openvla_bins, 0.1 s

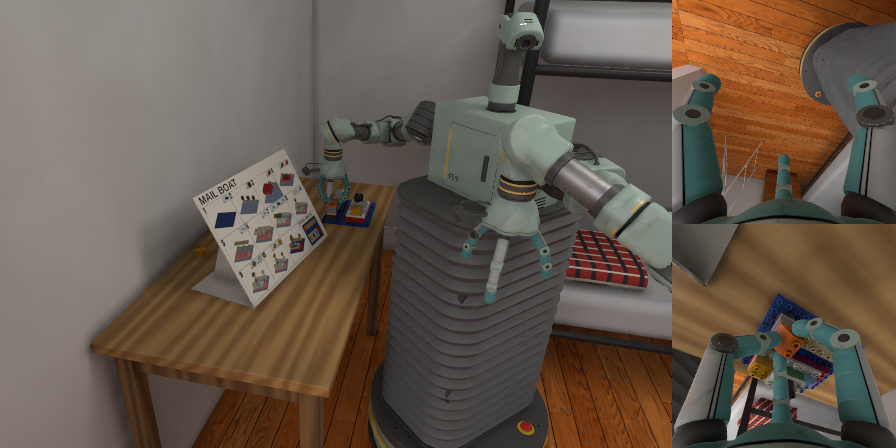R -13 -75 1598, -2 89 45, 19 -44 88, 25, tips 0 -12 141, 23 6 146, -24 7 146. L 293 86 863, -2 90 44, -53 -38 76, 142, tips 0 82 147, 71 -41 147, -71 -41 147. Base. Camera 714, 2 -90 -44

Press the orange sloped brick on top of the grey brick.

128 128 127 128 128 128 79 128 121 129 132 132 128 124 132 128 128 128 128 128 128 128 255 128 128 128 128 128 128 128 128 128 128 128 128
